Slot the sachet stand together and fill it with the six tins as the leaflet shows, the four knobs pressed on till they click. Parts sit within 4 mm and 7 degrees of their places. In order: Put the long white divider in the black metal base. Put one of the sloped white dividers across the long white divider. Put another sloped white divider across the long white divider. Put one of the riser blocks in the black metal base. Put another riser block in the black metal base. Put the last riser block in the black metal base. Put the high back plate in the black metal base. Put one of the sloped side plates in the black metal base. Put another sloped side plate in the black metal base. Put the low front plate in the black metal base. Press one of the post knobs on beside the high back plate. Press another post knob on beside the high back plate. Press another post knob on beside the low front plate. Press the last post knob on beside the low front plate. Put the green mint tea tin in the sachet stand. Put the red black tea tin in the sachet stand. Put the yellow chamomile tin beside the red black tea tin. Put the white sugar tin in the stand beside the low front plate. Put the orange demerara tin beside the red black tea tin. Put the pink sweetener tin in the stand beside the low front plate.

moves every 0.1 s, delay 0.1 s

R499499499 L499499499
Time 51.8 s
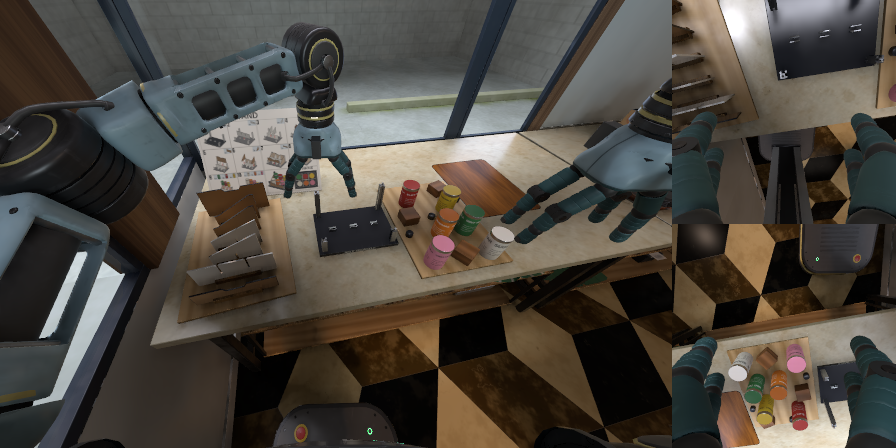C547 R581558303500600500400500499112t519434631i519566631m481566631r481434631e617516236 L493572343500600500600500502112t519566631i519434631m481434631r481566631e433533298 E499547

B501498499
B505492496
R500500499 L500500499 B510484491
B515476487
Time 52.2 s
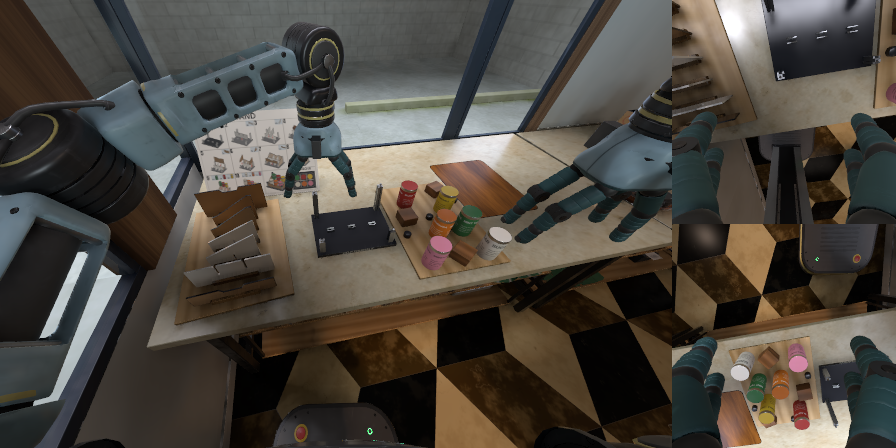C547 R582558304500600500400500499112t519434631i519566631m481566631r481434631e618516237 L493572344501600500600499502112t519566631i519434631m481434631r481566631e435533299 E499547

B520469483
B524463479
B527457476
B529451474
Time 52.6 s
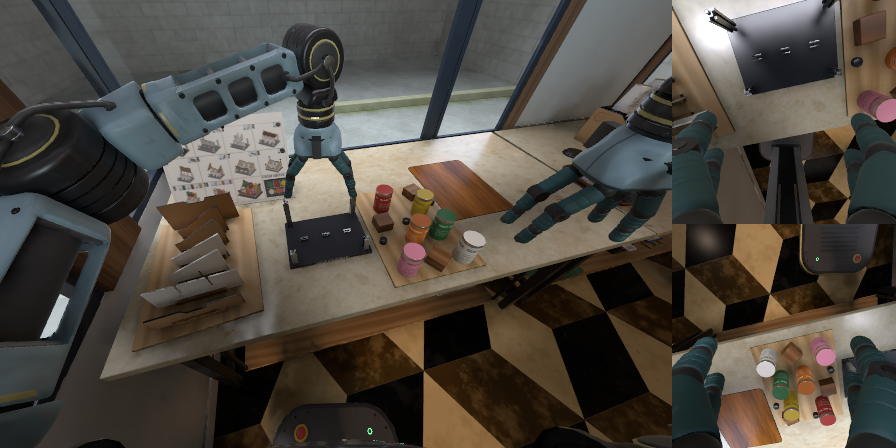C547 R581558303500600500400500499112t519434631i519566631m481566631r481434631e617516237 L493572344500600500600500502112t519566631i519434631m481434631r481566631e434533298 E499547

B532447472
B534444470
B535442468
B535442468
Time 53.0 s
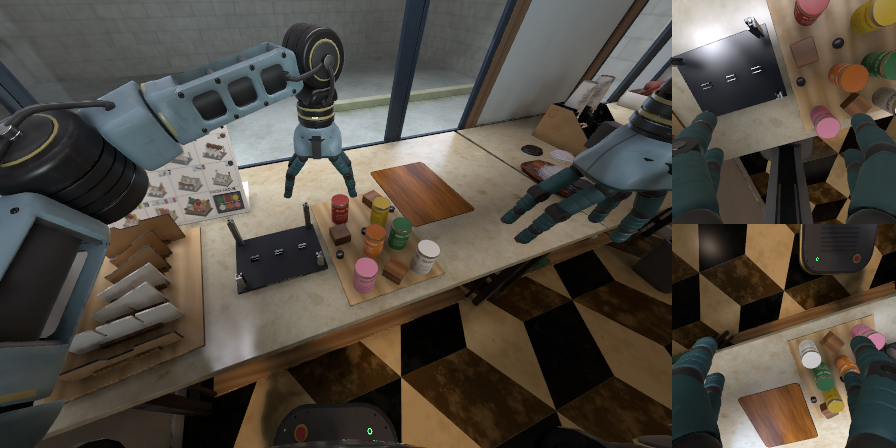C547 R581558303500600500400500499112t519434631i519566631m481566631r481434631e617516236 L493572343500600500600500502112t519566631i519434631m481434631r481566631e433533298 E499547

B535442468
B535443469
B533446471
B531450472
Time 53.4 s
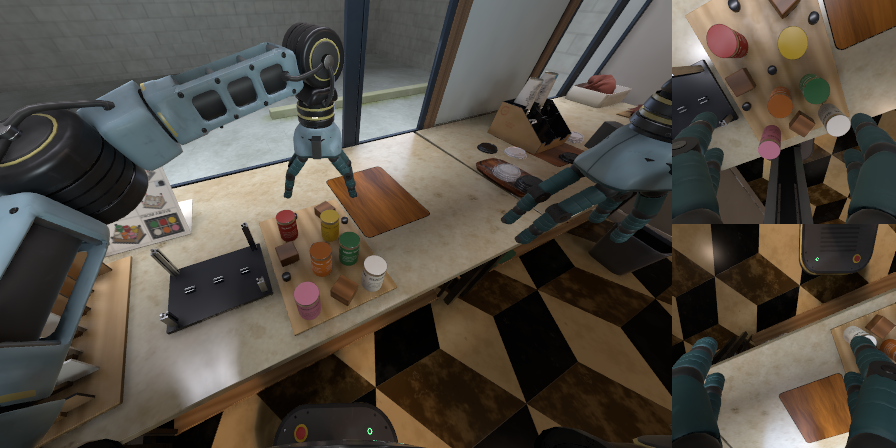C547 R581559303500600500400500499112t519434631i519566631m481566631r481434631e616516236 L493572343500600500600500502112t519566631i519434631m481434631r481566631e432533298 E499547

B528454475
B525459478
B521466481
B517473485
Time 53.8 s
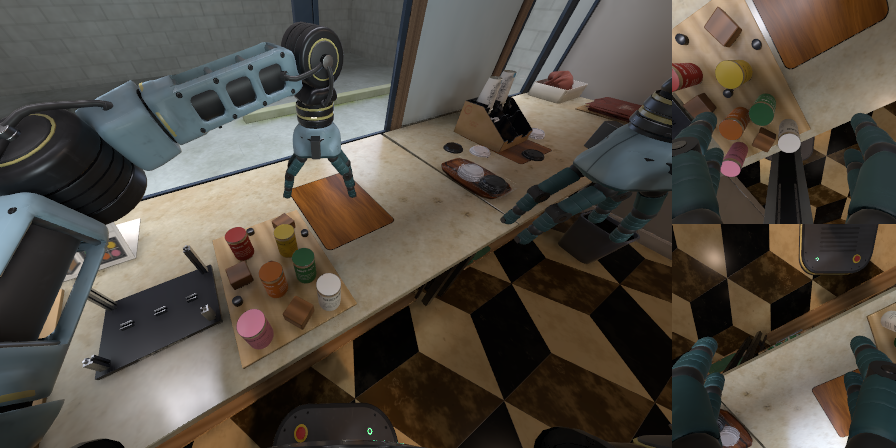C547 R581559303499600500400499499112t519434631i519566631m481566631r481434631e616516236 L492572343500600500600500502112t519566631i519434631m481434631r481566631e432533297 E499547

B513480489
B508488493
hold
hold
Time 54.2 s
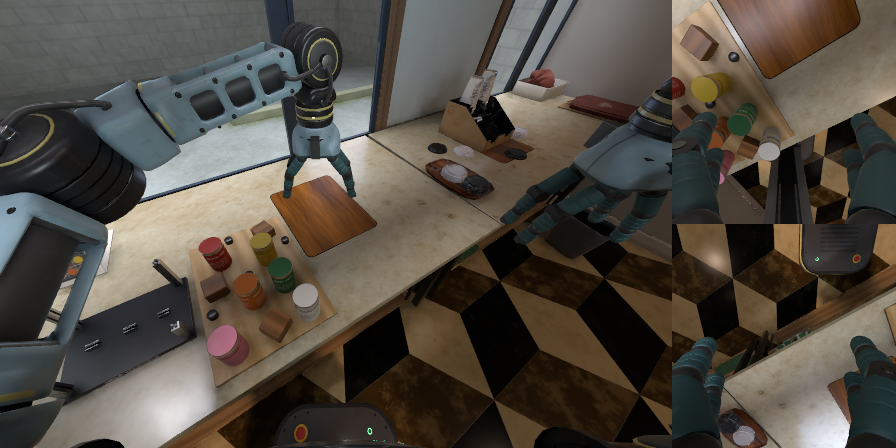C547 R581559303499600500400499499112t519434631i519566631m481566631r481434631e615516236 L492572343500600499600500502112t519566631i519434631m481434631r481566631e431533297 E499547

hold
hold
hold
hold
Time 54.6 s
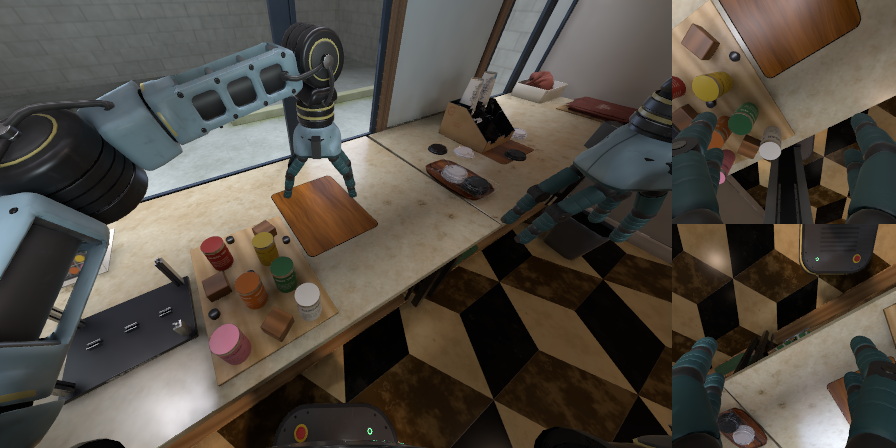C547 R581558303500600500400500499112t519434631i519566631m481566631r481434631e617516236 L493572344500600500600500502112t519566631i519434631m481434631r481566631e433533298 E499547

hold
hold
E503500
E519499
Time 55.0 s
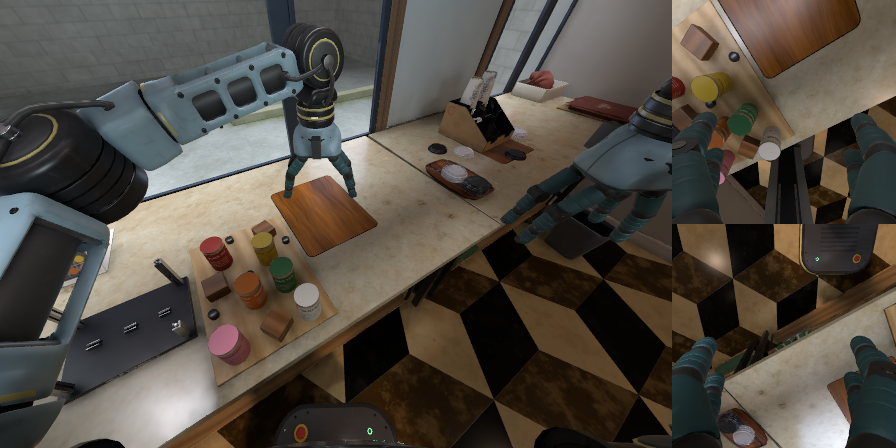C547 R581558303500600500400500499112t519434631i519566631m481566631r481434631e617516236 L493572343500600500600500502112t519566631i519434631m481434631r481566631e433533298 E499547

E548499
E582498
E612497
E631496
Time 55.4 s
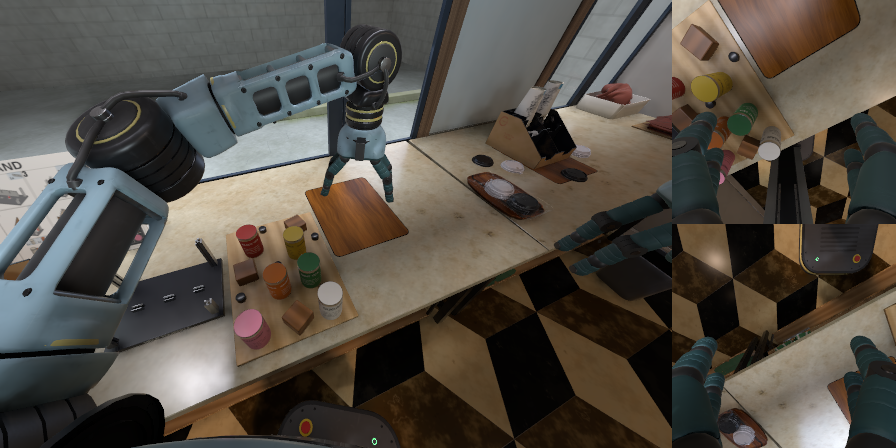C546 R599559276500600500404500528112t519434631i519566631m481566631r481434631e613516202 L526572341500600500596500472112t519566631i519434631m481434631r481566631e456533315 E516546

E636495
E626496
E603497
E569498
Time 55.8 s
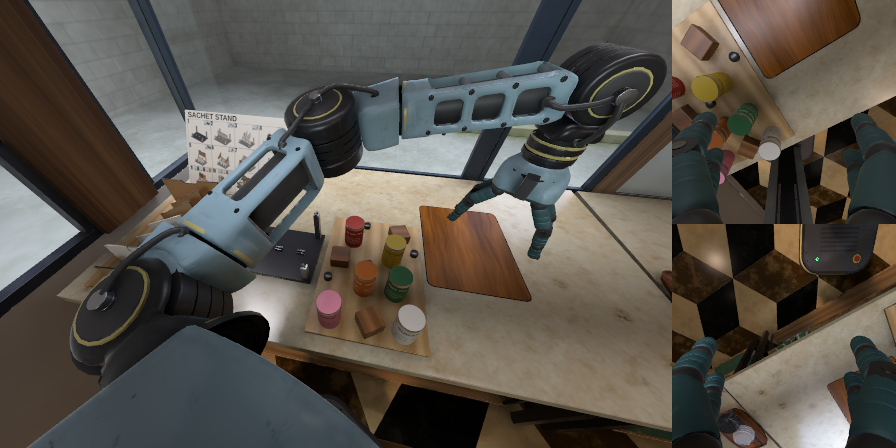C545 R609559217500600500433500574112t519434631i519566631m481566631r481434631e582517146 L581573310500600500567500426112t519566631i519434631m481434631r481566631e508533325 E548545

hold
hold
hold
hold
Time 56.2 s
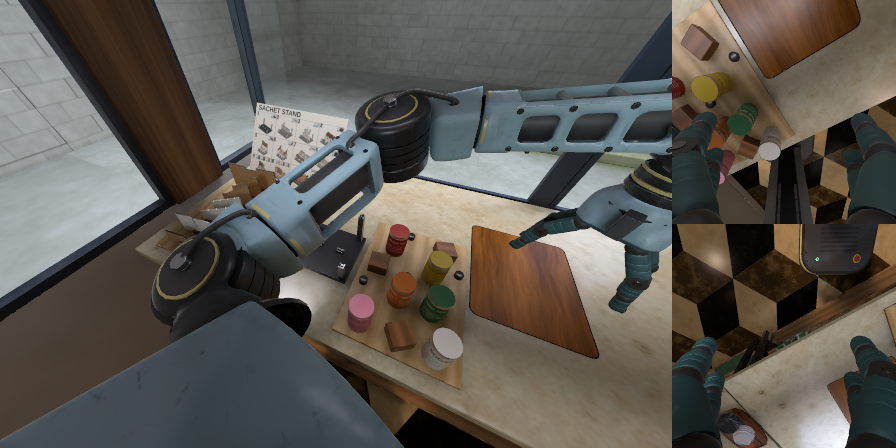C545 R607559203500600500443500582112t519434631i519566631m481566631r481434631e571517137 L591573299500600500557500418112t519566631i519434631m481434631r481566631e520534323 E555545

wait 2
L496500501t500499500i500501500m500501500r500499500
L486502507500496500500t500488500i500512500m500512500r500488500
L472505514500492500500
L454508523500486500500t500489500i500511500m500511500r500489500
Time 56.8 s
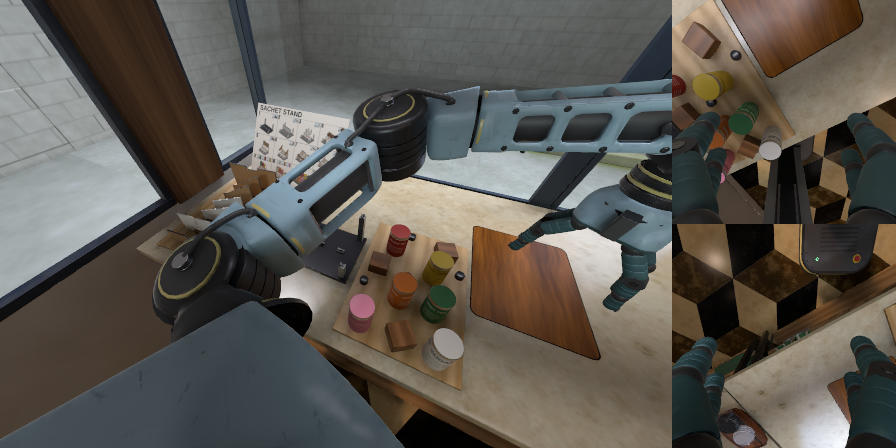C545 R607559203500600500443500582112t519434631i519566631m481566631r481434631e571517137 L587573301500600500560500420098t519557631i519442632m481442632r481558632e516534327 E555545

L439511531500482500500t500489500i500511500m500511500r500489500
L428513536499478500500t500489500i500511500m500511500r500489500
L422514539499477501500t500489500i500511500m500511500r500489500
L420515540499476501500t500489500i500511500m500511500r500489500
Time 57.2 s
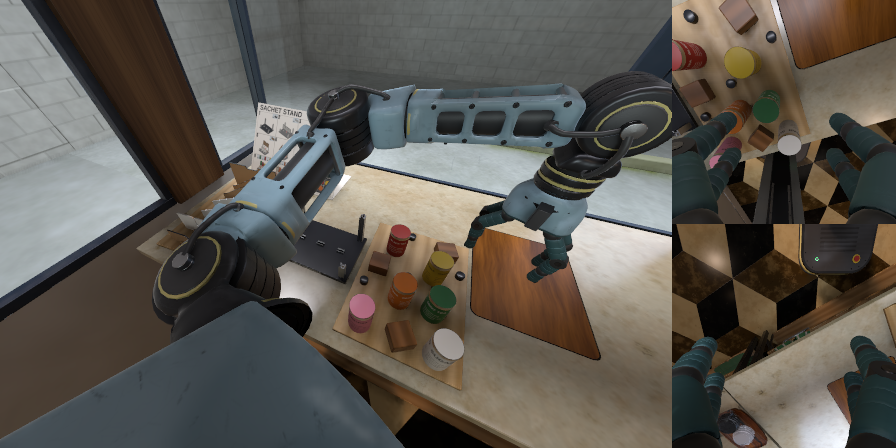C545 R607559203500600500443500582112t519434631i519566631m481566631r481434631e571517136 L566577312502600500577499436073t519544631i519454631m481454631r481546631e496537341 E555545

L419515540500476502500t500489500i500511500m500511500r500489500
L419515539500476502500t500489500i500511500m500511500r500489500
L419515539500476502500t500488500i500511500m500511500r500489500
L419515538499476502500t500495500i500512500m500512500r500488500
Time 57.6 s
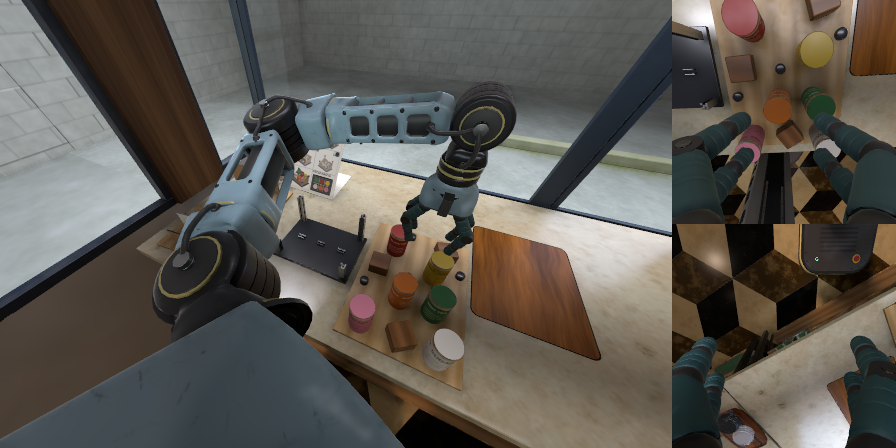C545 R607559203500600500443500582112t519434631i519566631m481566631r481434631e571517136 L540583326501600500591499459047t519530632i519467632m481467632r481533632e468543348 E555545

L419515538499475502500t500494500i500505500m500505500r500495500
L419515537500475502500i500506499m500506499r500494499
L419515536500475502500t500494498i500507498m500507498r500493498
L418515534500476501500t500499499i500502499m500502499r500498499e426524456
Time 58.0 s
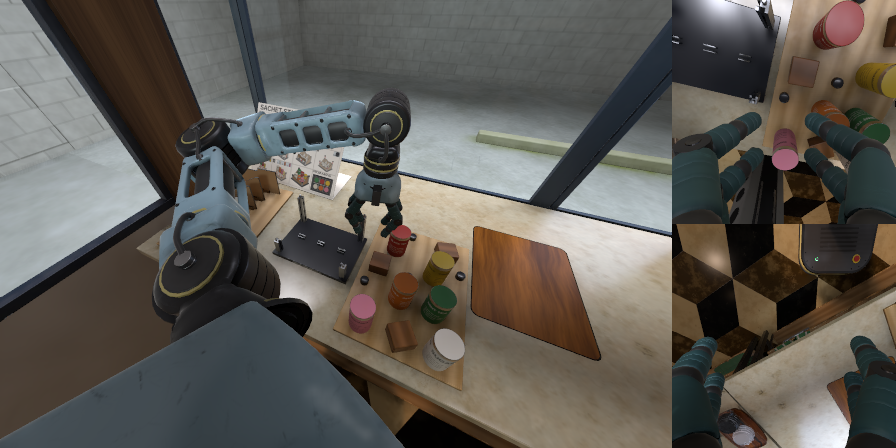C545 R607559203500600500443500582112t519434631i519566631m481566631r481434631e571517136 L514588338501600500599499487033t519524631i519475631m481475631r481525631e439551341 E555545

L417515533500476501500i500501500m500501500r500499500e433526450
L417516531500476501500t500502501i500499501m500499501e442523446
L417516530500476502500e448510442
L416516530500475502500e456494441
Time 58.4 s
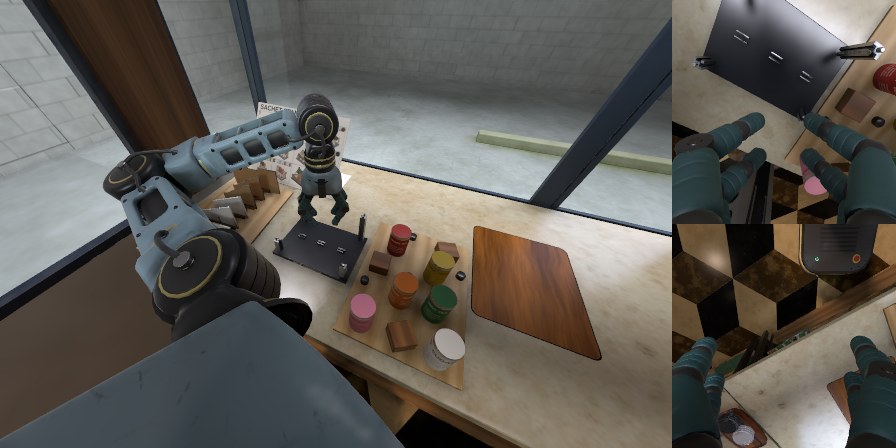C545 R607559203500600500443500582112t519434631i519566631m481566631r481434631e572516137 L487593350502600499599498514033t519525631i519475631m481475631r481524631e418559324 E555545

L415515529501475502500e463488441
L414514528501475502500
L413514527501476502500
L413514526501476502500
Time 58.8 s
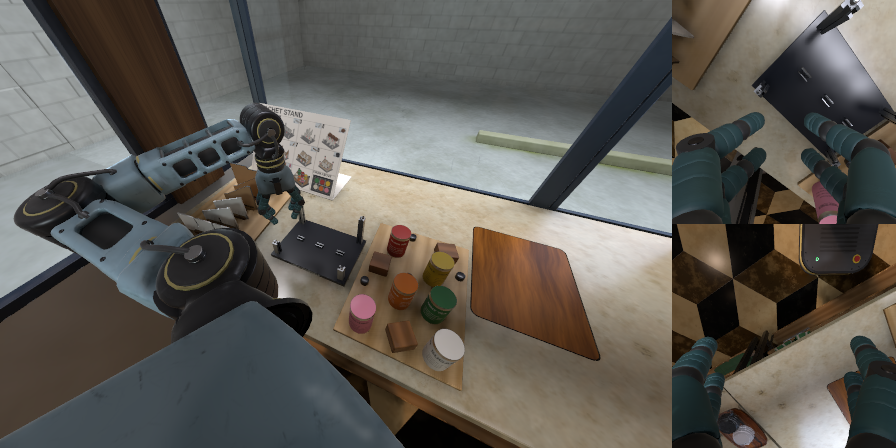C545 R607560203500600500443500582112t519434631i519566631m481566631r481434631e572517137 L459599360501600499591499542033t519525631i519475631m481475631r481524631e407556306 E555545

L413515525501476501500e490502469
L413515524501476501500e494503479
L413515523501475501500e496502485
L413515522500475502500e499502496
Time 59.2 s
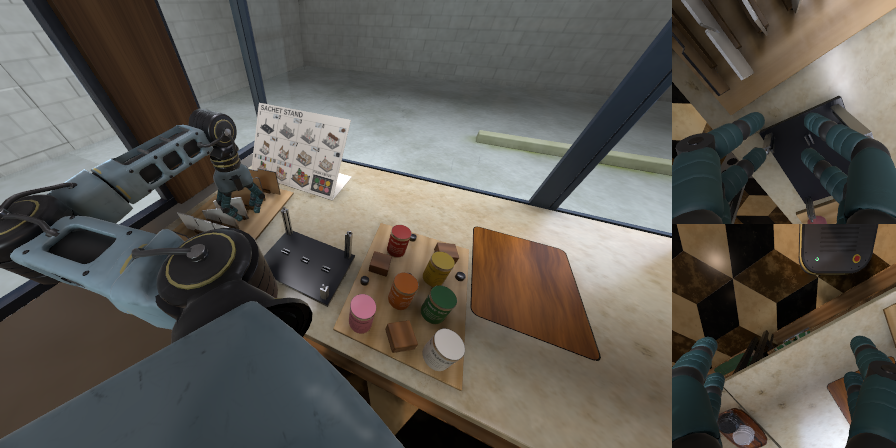C545 R607559203500600500443500582112t519434631i519566631m481566631r481434631e572517137 L431603368502600499576499565033t519525631i519475631m481475631r481524631e404556297 E555545

L413515522501475502500
L413515522501476502500
L414515522501476502500
L417514521501477502500
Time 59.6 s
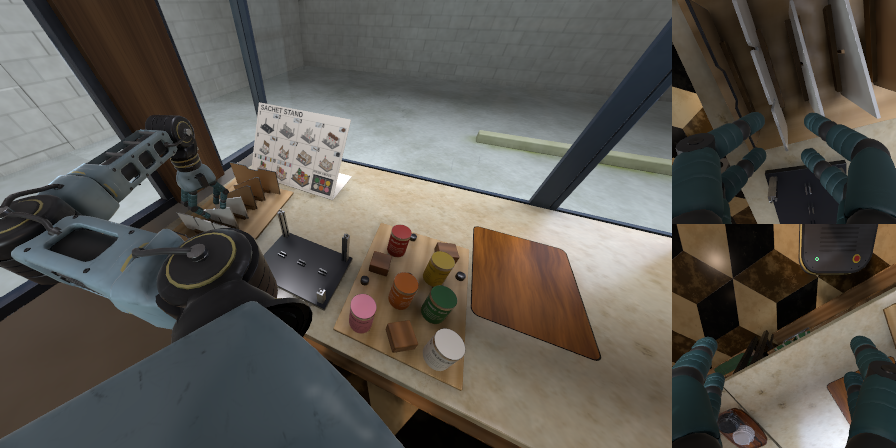C545 R607559203500600500443500582112t519434631i519566631m481566631r481434631e572517137 L402609376502600499555500584033t519525631i519475631m481475631r481524631e405556300 E555545

L424514519501479502500e513503534
L442517514501484502500
L463519509501489502500
L480514504
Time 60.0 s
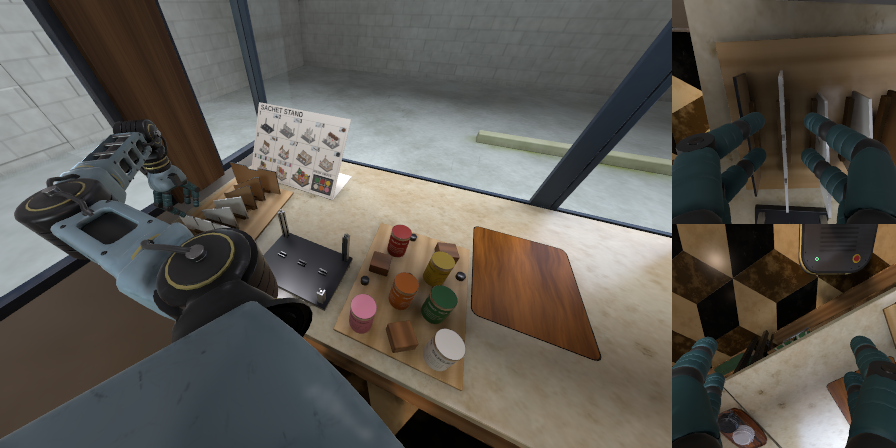C545 R607559203500600500443500582112t519434631i519566631m481566631r481434631e572517136 L382615381502600499537500593033t519525631i519475631m481475631r481524631e410558311 E555545

hold
hold
hold
hold
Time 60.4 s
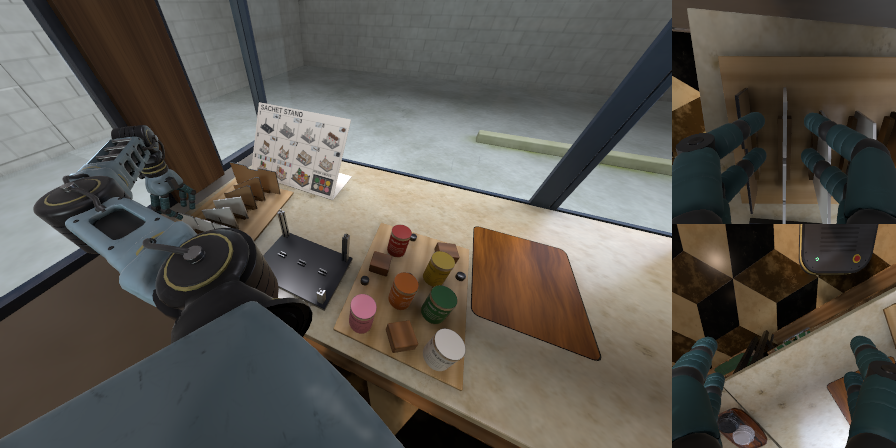C545 R607559203500600500443500582112t519434631i519566631m481566631r481434631e572516137 L379616382500600500535500594033t519525631i519475631m481475631r481524631e410558312 E555545

L502507499t500495500i500506500m500506500r500496500
L504513499
L504518499500499501500t500495500i500506500m500506500r500496500
L503518499t500495500i500506500m500506500r500496500
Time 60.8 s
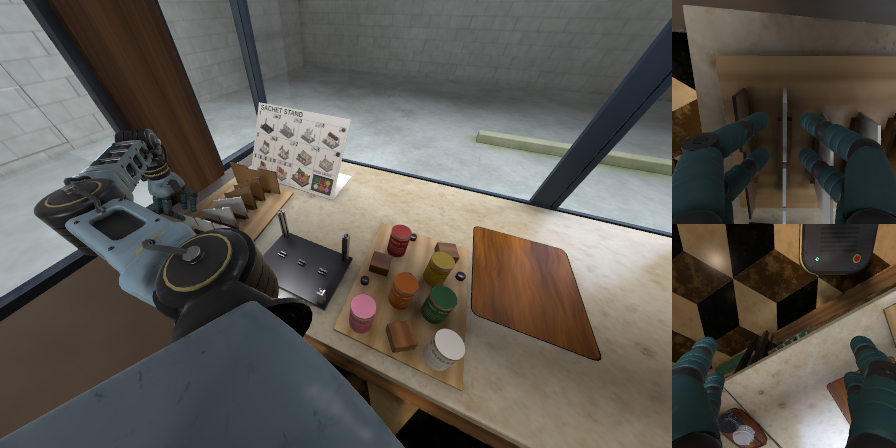C545 R607559203500600500443500582112t519434631i519566631m481566631r481434631e572516137 L380620382500600500535500594023t519520631i519481631m481481631r481521631e410559312 E555545

L502515499t500495500i500506500m500506500r500496500
L502511499t500495500i500506500m500506500r500496500
Lt500495500i500506500m500506500r500496501
Lt500495500i500506500m500506500r500496501
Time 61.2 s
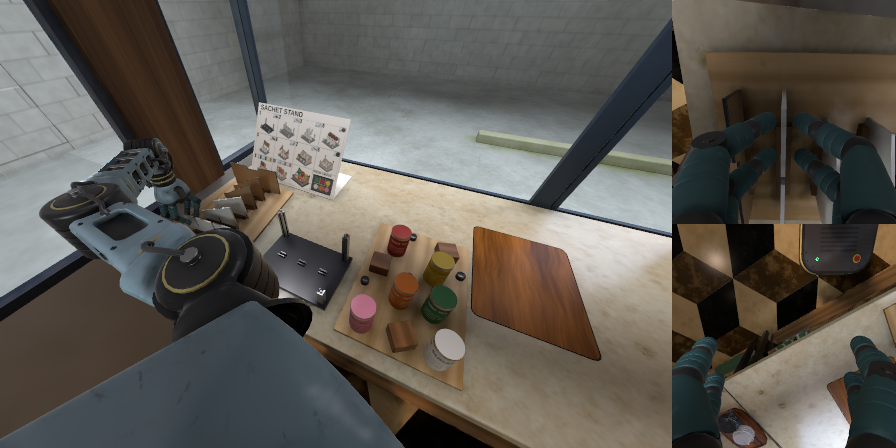C545 R607559203500600500443500582112t519434631i519566631m481566631r481434631e572516137 L381625382499600500534501594011t519514631i519487631m481487631r481517631e410561312 E555545

Lt500494500i500506500m500506500r500495500
Lt500494500i500506500m500506500r500494500
Lt500494500i500505500m500505500r500494500
Lt500500499i500501500m500501500r500494500
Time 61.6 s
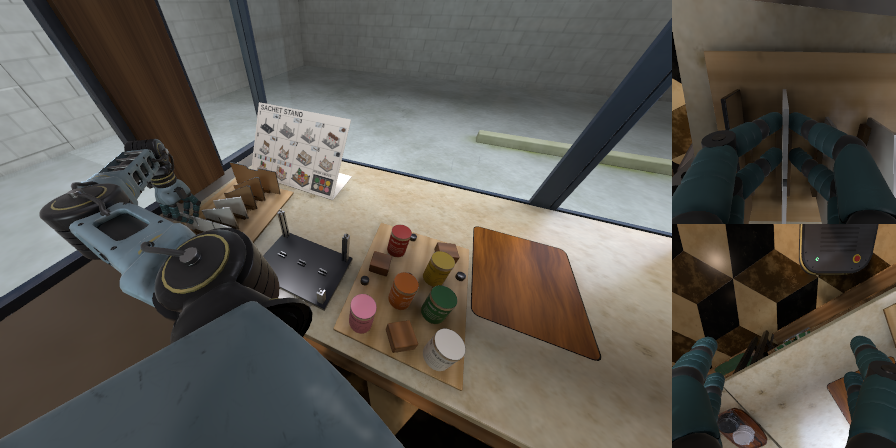C545 R607559203500600500443500582112t519434631i519566631m481566631r481434631e572516137 L381625382499600500534500594001t519509632i519492632m481492632r481511631e410561312 E555545

Lt500500499r500494500
Lt500493497i500508496m500508496r500494497
Lt500485494i500520489m500521489r500483491
Lt500479490i500530481m500531481r500473483
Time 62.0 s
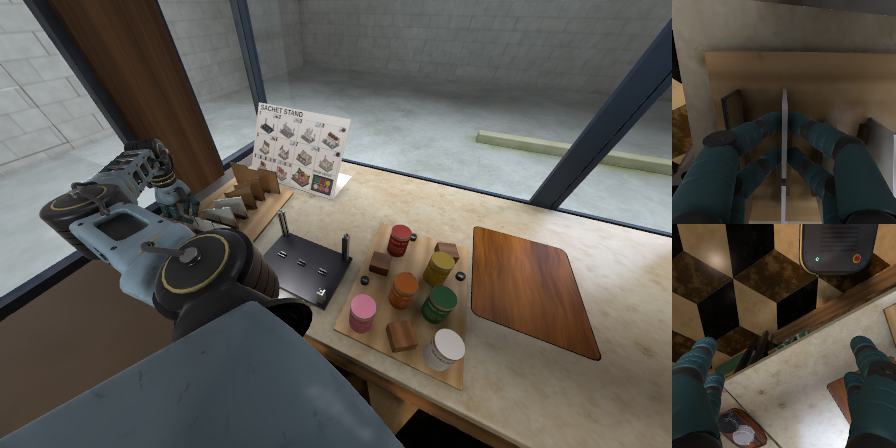C545 R607559203500600500443500582112t519434631i519566631m481566631r481434631e572516137 L381625382499600500534500594000t519508631i519492632m481493632r481508631e410561312 E555545

L500499500t500478488i500533478m500533478r500471480
Lt500479488r500471481
Li500532479
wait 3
L501498499
hold
hold
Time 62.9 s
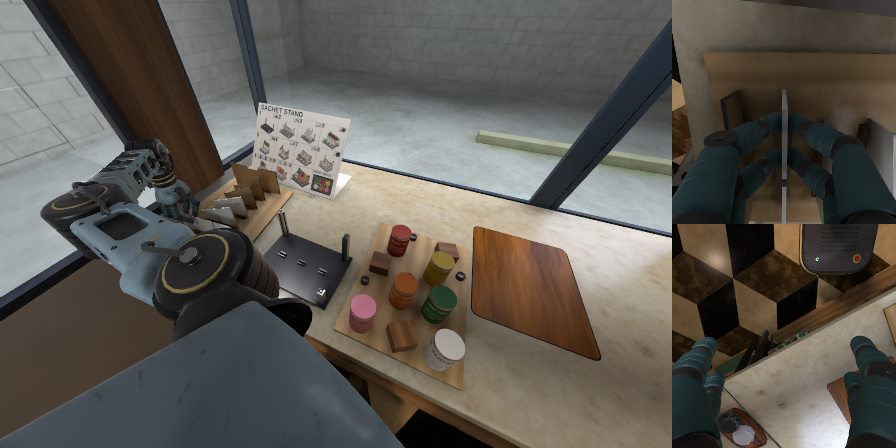C545 R607559203500600500443500582112t519434631i519566631m481566631r481434631e572516137 L381625382499600500534500594000t519507631i519494631m481494631r481507631e410561312 E555545

hold
L500486499
L501471498
L509454498e495485493
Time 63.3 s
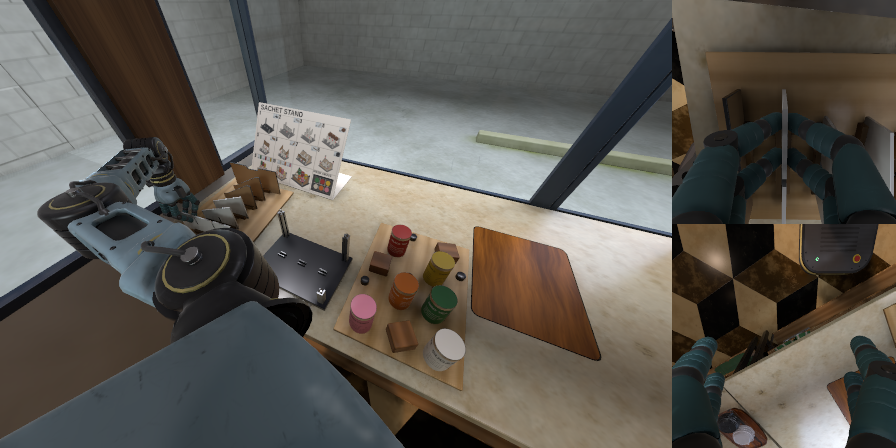C545 R607559203500600500443500582112t519434631i519566631m481566631r481434631e572516136 L381621382499600500534500594000t519507631i519494631m481494631r481507631e410559311 E555545

L520445497e494485487
L539447495500501500500
L557455492500502499500
L570465491499502499500
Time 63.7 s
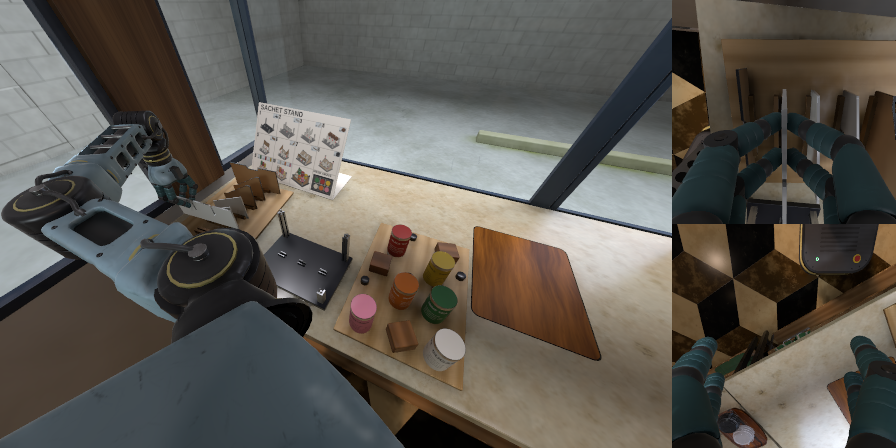C545 R607559203500600500443500582112t519434631i519566631m481566631r481434631e572516137 L391604381499600501535500594000t519507631i519493631m481494631r481507631e407554306 E555545

L577471490499502499500e496497489
L580478489499502499500
L581486489499503499500
L582495489
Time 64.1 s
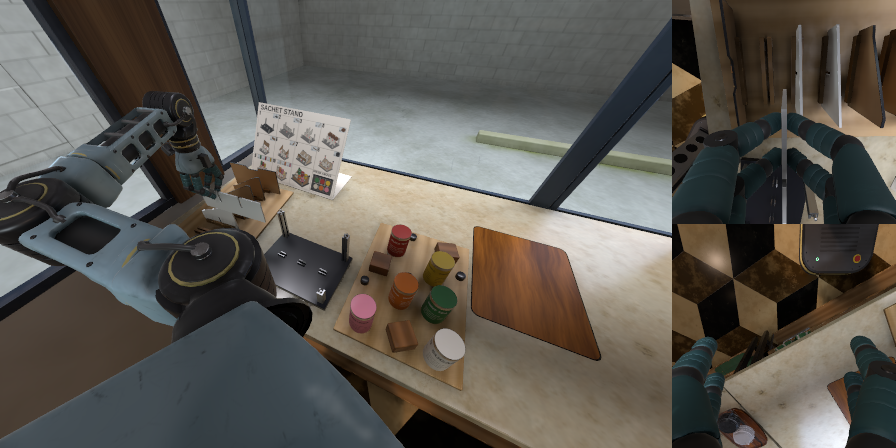C545 R607559203500600500443500582112t519434631i519566631m481566631r481434631e572516137 L417596378498600501537500593000t519507631i519493631m481494631r481507631e406553303 E555545

L582505489499503499500e505503515
L581515490e507504519
L580523490499502498500e509504523
L578529490499502498500e512503527
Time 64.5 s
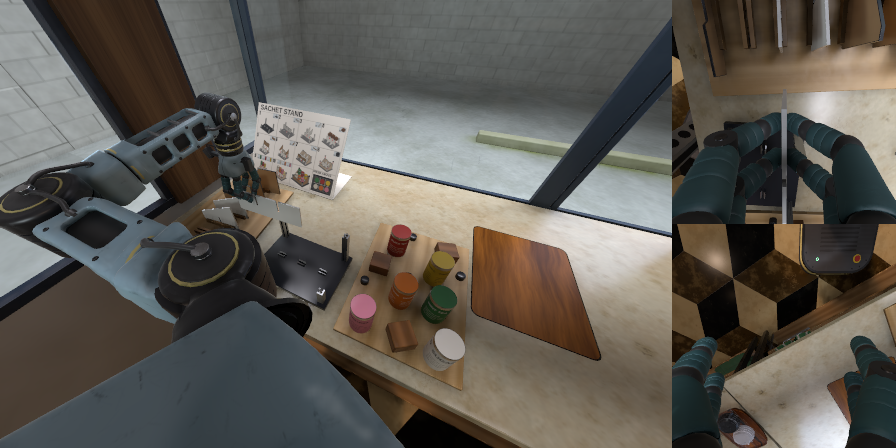C545 R607559203500600500443500582112t519434631i519566631m481566631r481434631e572516137 L444600375498600501540500592000t519507631i519493631m481494631r481507631e408554309 E555545

L575533490499502498500e515502530
L569535490499502499500e517502531
L562535492500502498500e519501531
L545535496e516501524
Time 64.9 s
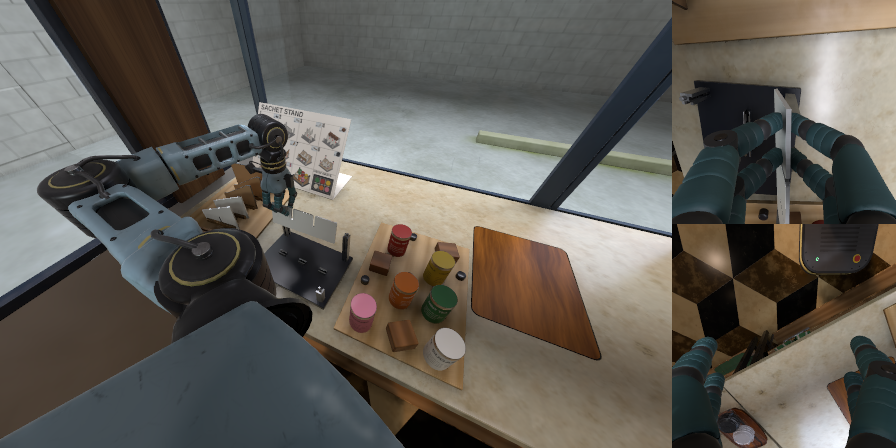C545 R607558203500600500443500582112t519434631i519566631m481566631r481434631e572516138 L466609373498600500541501591000t520504629i519491632m481494631r481508631e414554320 E555545

L530537499e511501516
L517528501e506502509
L507521503e503502505
Le501501501
